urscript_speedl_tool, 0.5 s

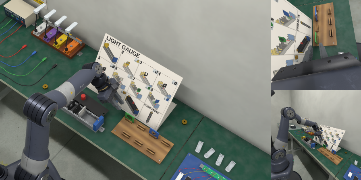R 63 1432 937, 58 78 -23, -36 0 -93, 24. Base. Camera 1536, 8 81 58, 100 -9 0

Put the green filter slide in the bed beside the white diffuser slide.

speedl(in_tool([0.021, -0.010, 0.048, -0.26, 0.00, 0.32]), a=5)
rq_move(199)
set_base([0.000, 0.000, 0.000])
